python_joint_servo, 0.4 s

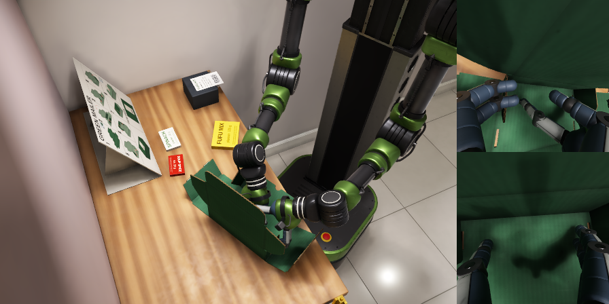R joints -20 7 87 32 -63 93, 578 -14 19, 44 -3 -90, 1 -100 4, 126, tips 0 -75 145, 12 74 147, -12 73 147. L joints -2 4 93 64 -67 74, 606 72 85, 56 -31 -77, -2 -93 36, 43, tips 0 32 130, 12 -30 130, -12 -26 128. Torso joints 658. Base. Camera 1060 364 1158, -46 -41 -79, -66 75 -1
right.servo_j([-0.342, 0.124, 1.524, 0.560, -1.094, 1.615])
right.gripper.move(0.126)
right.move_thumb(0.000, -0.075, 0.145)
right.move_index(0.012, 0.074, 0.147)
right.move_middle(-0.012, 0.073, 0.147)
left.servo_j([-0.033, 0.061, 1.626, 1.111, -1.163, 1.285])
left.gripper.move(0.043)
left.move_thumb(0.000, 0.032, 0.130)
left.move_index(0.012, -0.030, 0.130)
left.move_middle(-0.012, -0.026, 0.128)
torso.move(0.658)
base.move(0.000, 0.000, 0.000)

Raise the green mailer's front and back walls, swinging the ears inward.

right.servo_j([-0.347, 0.128, 1.496, 0.540, -1.086, 1.620])
right.gripper.move(0.116)
right.move_thumb(0.000, -0.067, 0.149)
right.move_index(0.012, 0.074, 0.146)
right.move_middle(-0.012, 0.067, 0.149)
left.servo_j([-0.029, 0.065, 1.593, 1.133, -1.155, 1.257])
left.gripper.move(0.049)
left.move_thumb(0.000, 0.033, 0.130)
left.move_index(0.012, -0.030, 0.131)
left.move_middle(-0.012, -0.037, 0.134)
torso.move(0.657)
